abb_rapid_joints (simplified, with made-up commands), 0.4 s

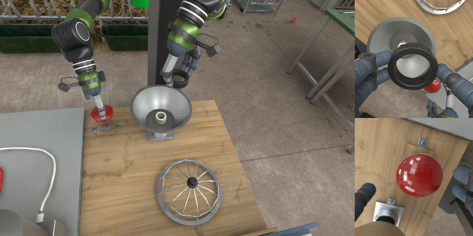R joints -11 18 72 27 -59 135, 612 -72 143, 0 -1 -100, -67 -74 0, 93, tips 0 -56 145, 12 54 147, -12 55 147. L joints -1 18 108 14 -88 162, 595 190 350, 0 0 -100, 92 -40 0, 49, tips 0 33 145, 12 -32 146, -12 -33 146. Torso joints 827. Base. Camera 1011 248 715, -61 -6 -79, -25 96 12
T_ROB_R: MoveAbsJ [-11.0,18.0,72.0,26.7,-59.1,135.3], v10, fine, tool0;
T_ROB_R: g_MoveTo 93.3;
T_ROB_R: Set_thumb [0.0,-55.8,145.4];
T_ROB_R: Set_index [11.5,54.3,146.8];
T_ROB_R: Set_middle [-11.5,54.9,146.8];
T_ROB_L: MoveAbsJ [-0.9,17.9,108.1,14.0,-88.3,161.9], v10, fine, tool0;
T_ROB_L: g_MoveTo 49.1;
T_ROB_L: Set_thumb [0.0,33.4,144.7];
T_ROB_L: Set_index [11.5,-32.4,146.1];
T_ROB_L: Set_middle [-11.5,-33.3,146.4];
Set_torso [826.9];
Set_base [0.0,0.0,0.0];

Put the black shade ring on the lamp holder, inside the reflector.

T_ROB_R: MoveAbsJ [-10.7,18.1,71.8,27.0,-59.2,134.9], v40, fine, tool0;
T_ROB_R: g_MoveTo 94.0;
T_ROB_R: Set_thumb [0.0,-56.5,145.9];
T_ROB_R: Set_index [11.5,54.7,146.8];
T_ROB_R: Set_middle [-11.5,55.3,146.8];
T_ROB_L: MoveAbsJ [-1.3,18.0,107.9,13.7,-88.2,162.1], v30, fine, tool0;
T_ROB_L: g_MoveTo 33.8;
T_ROB_L: Set_thumb [0.0,18.7,141.5];
T_ROB_L: Set_index [11.5,-19.5,143.2];
T_ROB_L: Set_middle [-11.5,-19.9,143.6];
Set_base [-12.2,16.4,-1.0];
